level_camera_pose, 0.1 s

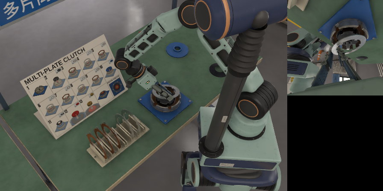R 110 1022 832, 67 74 -6, -22 27 94, 20. Base. Camera 1130, 0 78 63, 100 0 0
R527755458567574494478527594020 B500500500

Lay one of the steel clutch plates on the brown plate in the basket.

R527757458569572498478525594010
